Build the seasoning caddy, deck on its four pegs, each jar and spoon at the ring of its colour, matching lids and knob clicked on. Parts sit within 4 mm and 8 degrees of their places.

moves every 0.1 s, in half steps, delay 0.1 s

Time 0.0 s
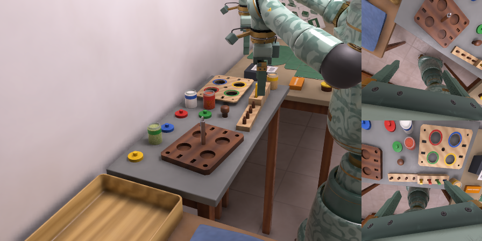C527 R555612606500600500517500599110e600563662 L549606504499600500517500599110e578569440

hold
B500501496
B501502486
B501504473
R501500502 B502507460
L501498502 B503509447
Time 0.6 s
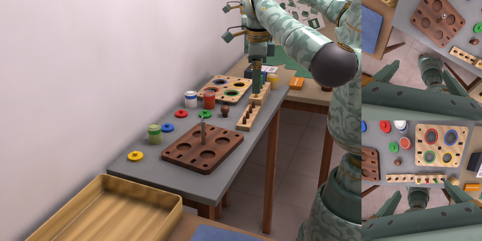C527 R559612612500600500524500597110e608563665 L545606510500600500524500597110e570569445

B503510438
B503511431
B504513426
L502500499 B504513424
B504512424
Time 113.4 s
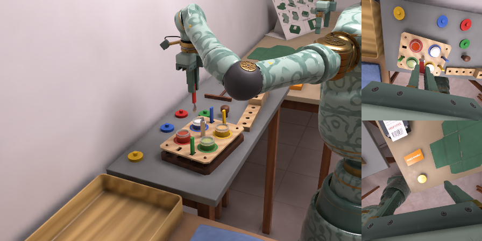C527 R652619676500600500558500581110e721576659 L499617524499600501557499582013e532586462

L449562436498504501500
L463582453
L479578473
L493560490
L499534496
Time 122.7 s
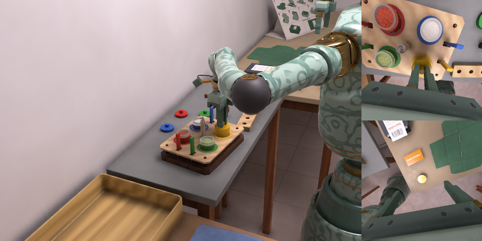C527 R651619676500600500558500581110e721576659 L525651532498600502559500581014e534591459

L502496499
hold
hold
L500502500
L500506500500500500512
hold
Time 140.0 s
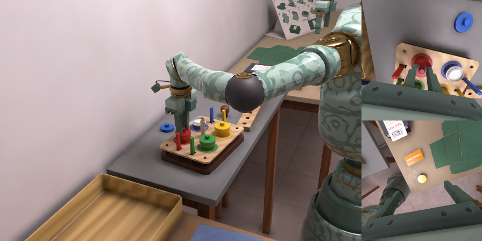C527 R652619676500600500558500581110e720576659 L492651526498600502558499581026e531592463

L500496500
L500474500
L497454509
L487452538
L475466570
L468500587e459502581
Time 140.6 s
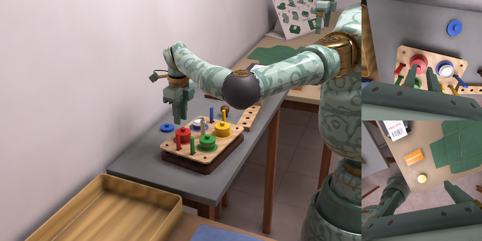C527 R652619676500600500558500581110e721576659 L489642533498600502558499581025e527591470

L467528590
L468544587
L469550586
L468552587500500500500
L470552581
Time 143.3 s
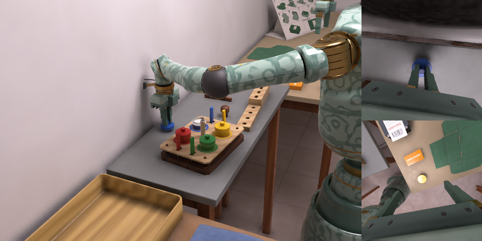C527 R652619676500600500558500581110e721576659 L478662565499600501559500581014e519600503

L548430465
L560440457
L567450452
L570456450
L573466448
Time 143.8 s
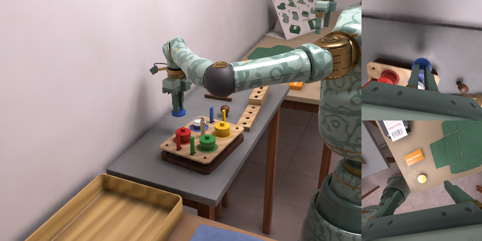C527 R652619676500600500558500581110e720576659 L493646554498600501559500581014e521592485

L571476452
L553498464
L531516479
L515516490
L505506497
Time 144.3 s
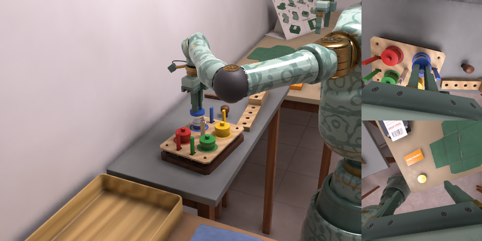C527 R652619676500600500558500581110e721576659 L506644545499600501559500581014e525591475

hold
hold
L502506499
L502514499501500497500
L502520499
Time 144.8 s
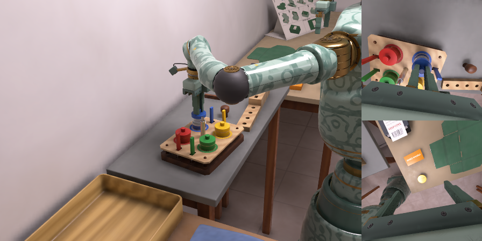C527 R652619676500600500558500581110e720576659 L506646545500600501559500581014e525592474

L500522500
L500522500
L499522498
L500520500501500502500
L502520499
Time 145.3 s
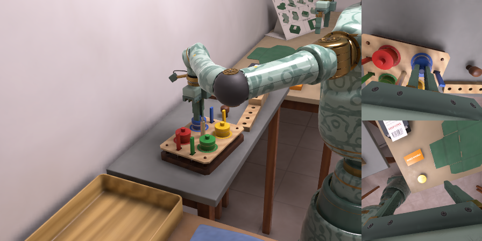C527 R652619676500600500558500581110e721576659 L506651545499600501559499581014e525593474

hold
L501520497
hold
hold
L502506499
L502496499
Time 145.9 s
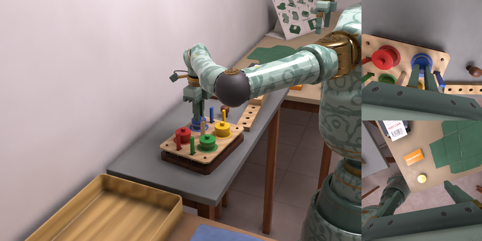C527 R652619676500600500558500581110e721576659 L506651545499600501559500581014e525594474

L502494499
hold
hold
L500496500
hold
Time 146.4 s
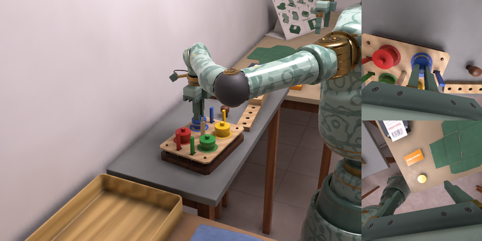C527 R652619676500600500558500581110e721576659 L506650545499600501559499581014e525593474

L500502500
L502506499500500500512
hold
hold
hold
L499496498
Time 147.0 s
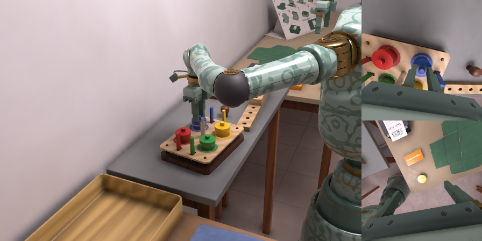C527 R652619676500600500558500581110e721576659 L506651545500600501559499581026e525594474

L500474500
L501452509
L507452542e484480537
L512470579500500500522
L523498598
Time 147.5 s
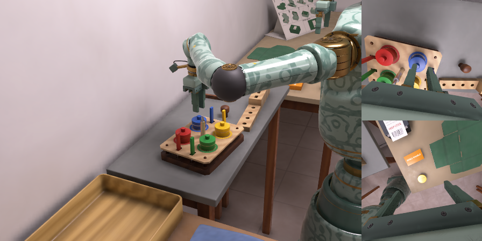C527 R652619676500600500558500581110e721576659 L508642553499600501559499581040e522590482

L537522601
L549534593500500500500
L563538585
L574538573
L580534564
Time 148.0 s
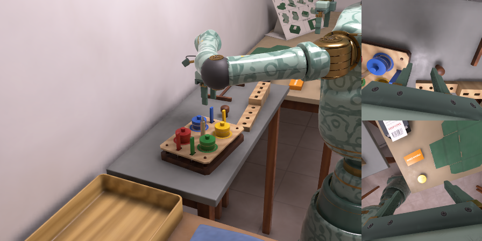C527 R652619676500600500558500581110e721576659 L522650577500600500559500581048e519594505

L570528546
L554520529
L529510514
hold
hold
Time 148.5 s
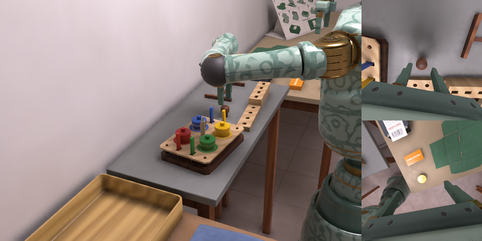C527 R652619676500600500558500581110e721576659 L533655585500600501558500581048e519596513

hold
L501516497
L500532500
L500540500
L500538500
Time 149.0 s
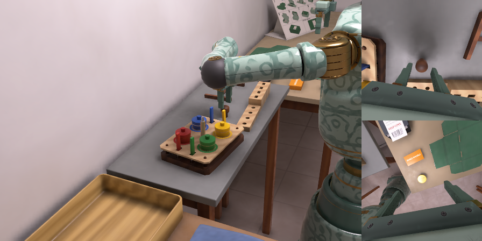C527 R652619676500600500558500581110e721576659 L533660585500600501559500581048e519599513

L501530497
L501520497
hold
L500502500
hold
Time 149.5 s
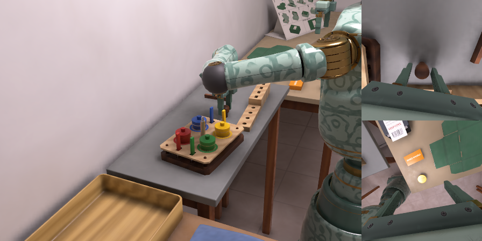C527 R652619676500600500558500581110e721576659 L533665584500600501559500581048e520602513

L500498500500500500472
hold
hold
hold
L502486499
L502462499
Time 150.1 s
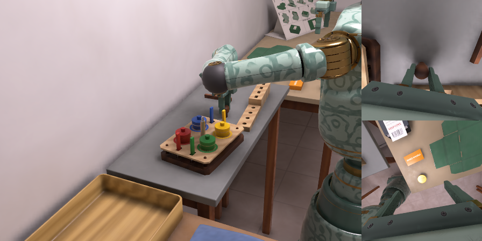C527 R652619676500600500558500581110e721576659 L533665584500600501559500581032e520601513

L496434491
L491412477
L483408458
L476416439
L467432423
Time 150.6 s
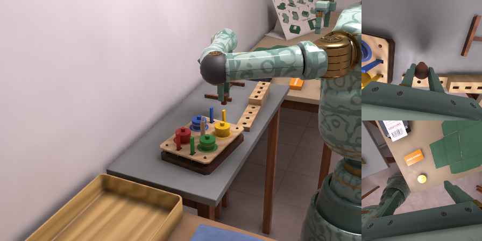C527 R652619676500600500558500581110e721576659 L531646578499600501559499581032e518589504

L461450411
L459462404
L459468400
L459470400
L457470401
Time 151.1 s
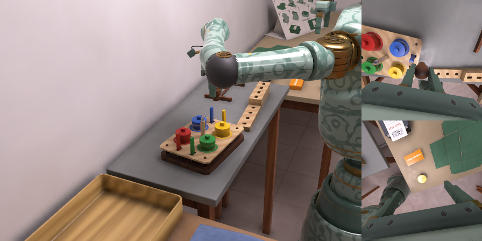C527 R652619676500600500558500581110e721576659 L520634554500600501559499581032e523586479

L457474401
L459480400
L463494414
L476516444
L488524472
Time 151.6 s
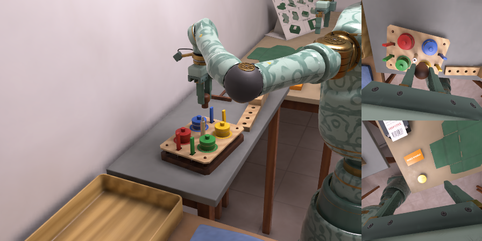C527 R652619676500600500558500581110e721576659 L510630530500600501559499581032e532587461

L495514489
L499502496500500500500
hold
hold
L500504500
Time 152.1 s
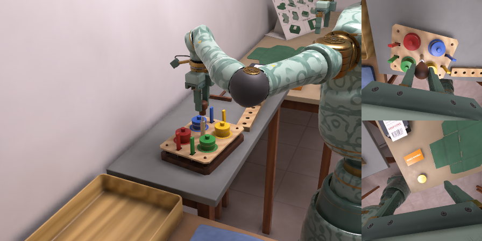C527 R652619676500600500558500581110e721576659 L509632528500600501559499581032e533587460

L500508500
L500512500
L500516500
L500518500
L500518500
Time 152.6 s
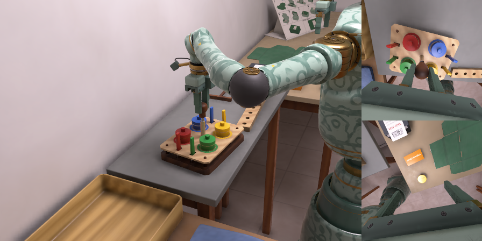C527 R652619676500600500558500581110e721576659 L509636528500600501559500581032e533588460

L502516499
L502516499
L502516499
L500520500
L500522500
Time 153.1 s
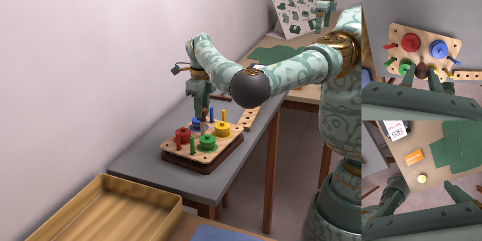C527 R652619676500600500558500581110e721576659 L509638528499600501559500581032e533588460

hold
hold
hold
L501504497
L501494497
hold
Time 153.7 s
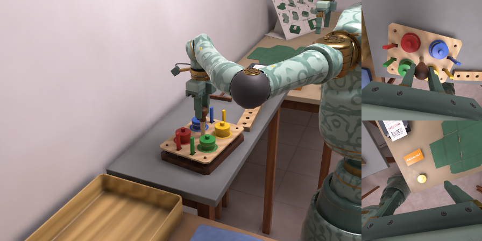C527 R652619676500600500558500581110e721576659 L509639528500600501559499581032e533588460

L500492500
hold
hold
L500496500
L502498499501500502516
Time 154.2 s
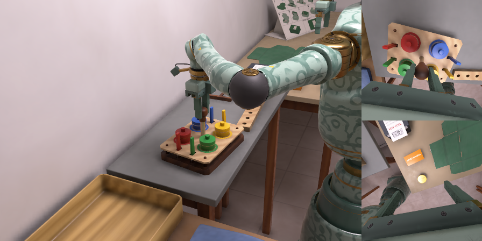C527 R651619676500600500558500581110e721576659 L509639528500600501559499581032e533588460

hold
hold
L500500500
L500498500
L501478497
L499454496
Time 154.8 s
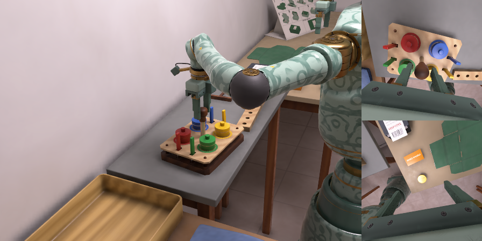C527 R652619676500600500558500581110e721576659 L509637528499600501559500581048e534588460

L499432484
L496420469499500498540
L492426445499498498540
L488442426500500500540
L488462411500500500522
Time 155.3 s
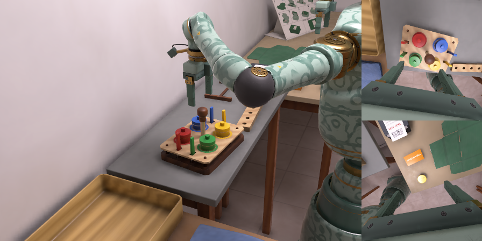C527 R652619676500600500558500581110e721576659 L507619517499600501558499581108e538586455

L489478409
L490490425
L493496447e520510479
L495500472e509510492
hold
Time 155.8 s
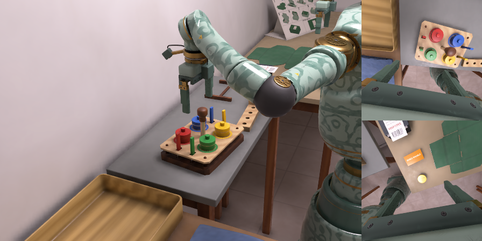C527 R652619676500600500558500581110e721576659 L504616501499600502558499581110e545589447

hold
hold
hold
hold
hold
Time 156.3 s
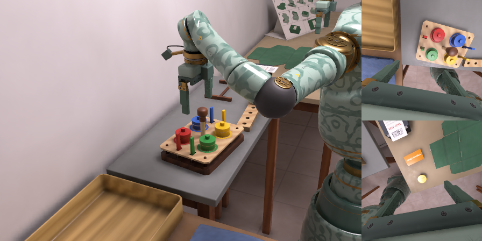C527 R652619676500600500558500581110e721576659 L504616501499600501558499581110e545589447

hold
hold
hold
hold
hold
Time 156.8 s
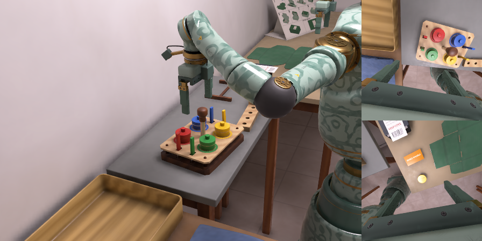C527 R652619676500600500558500581110e720576659 L504616501499600501558499581110e545589447

done
